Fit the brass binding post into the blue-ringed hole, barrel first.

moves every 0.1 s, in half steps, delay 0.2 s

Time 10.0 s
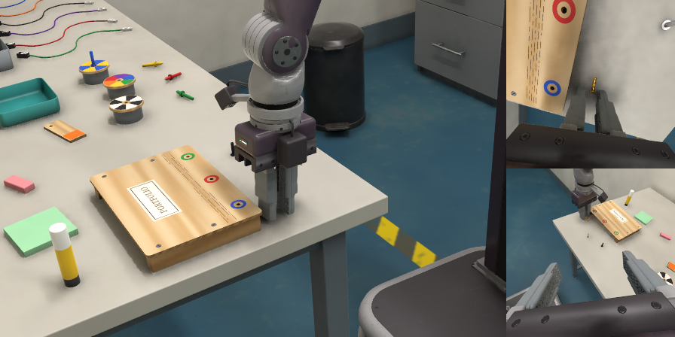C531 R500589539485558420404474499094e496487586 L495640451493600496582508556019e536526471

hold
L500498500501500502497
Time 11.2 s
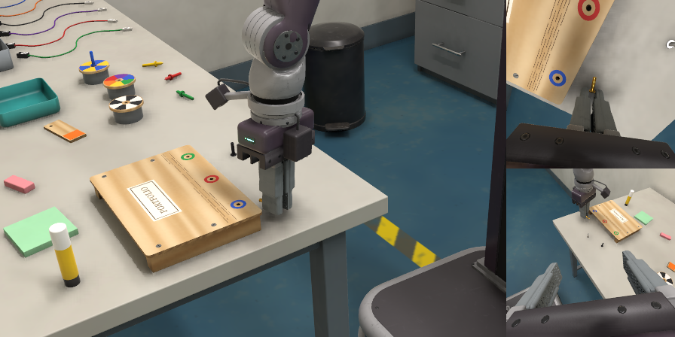C531 R500589539485558420404474499094e496487586 L495638451493600497558507581009e536523471

L501492507506426498500
L501492507506436498500
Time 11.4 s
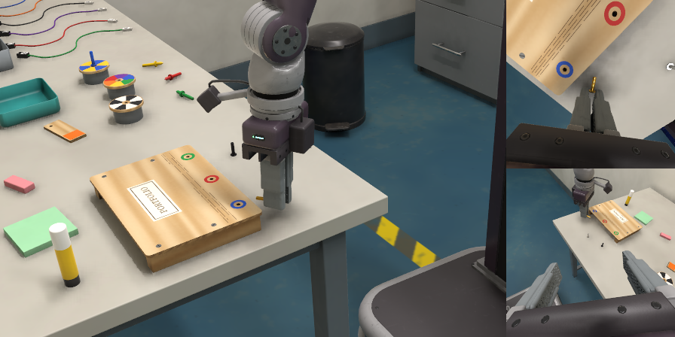C531 R500589539485558420404474499094e496487586 L496637452494600497540505592009e536523471

L501494504504452499500
L503498503502470499500
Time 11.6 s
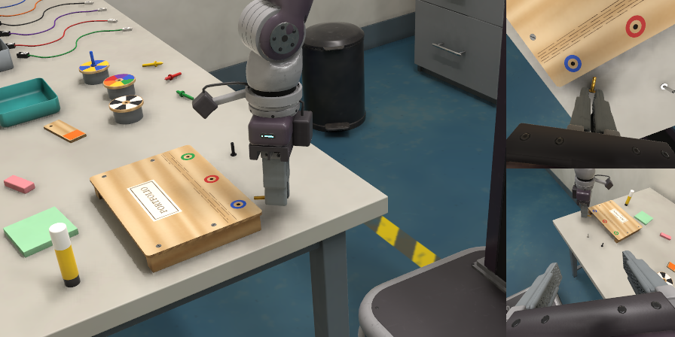C531 R500589539485558420404474499094e496487586 L495636453496600499507502600009e535522471

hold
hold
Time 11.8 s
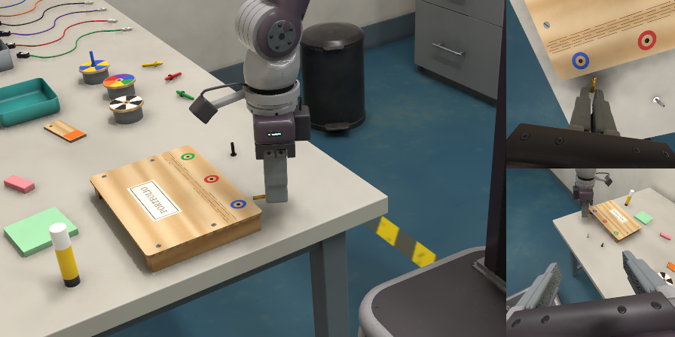C531 R500589539485558420404474499094e496487586 L495636453496600499493500600009e535522471

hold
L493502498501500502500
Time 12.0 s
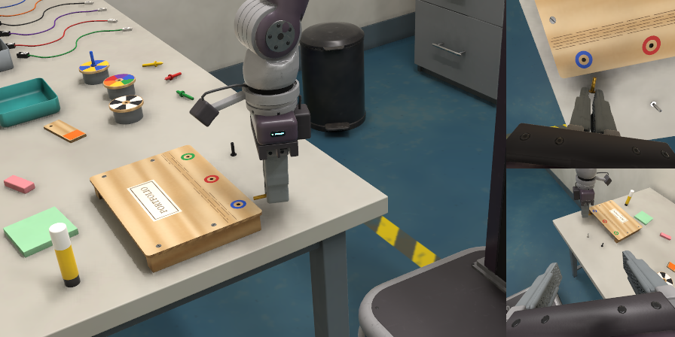C531 R500589539485558420404474499094e496487586 L495636454497600499488500599009e535522471

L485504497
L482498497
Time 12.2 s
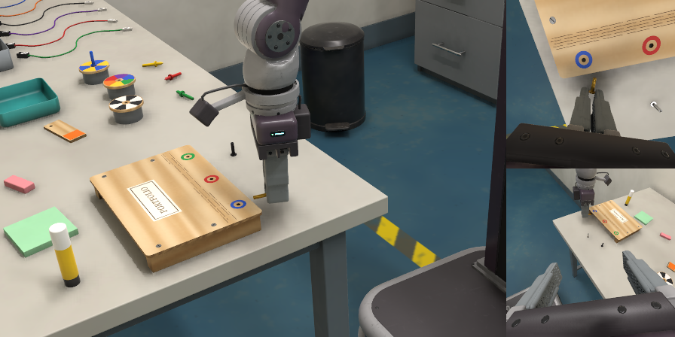C531 R500589539485558420404474499094e496487586 L495636454497600499488500599009e535523471

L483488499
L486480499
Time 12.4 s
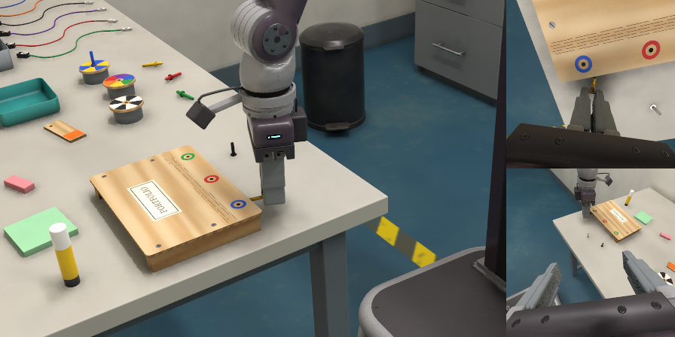C531 R500589539485558420404474499094e496487586 L493636453496600500488500599009e534525471

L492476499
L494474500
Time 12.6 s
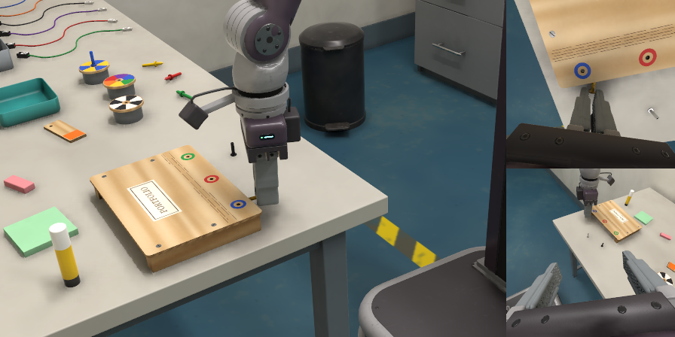C531 R500589539485558420404474499094e496487586 L491635453496600500488500599009e534524472

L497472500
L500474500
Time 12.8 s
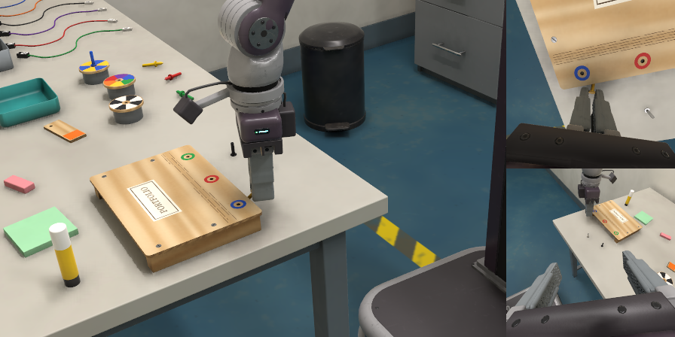C531 R500589539485558420404474499094e496487586 L491633453496600500488500599009e534523472

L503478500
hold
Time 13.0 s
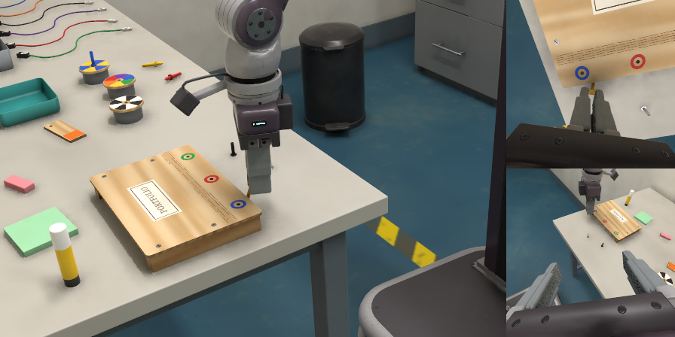C531 R500589539485558420404474499094e496487586 L490630453496600500488500599009e534519472

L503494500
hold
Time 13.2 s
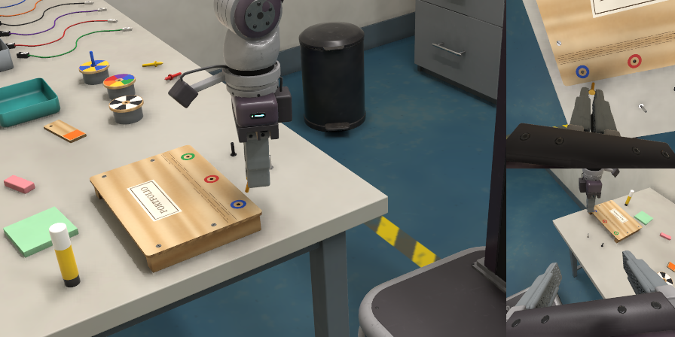C531 R500589539485558420404474499094e496487586 L490628453496600500488500599009e534518472

L503498500
L502498499
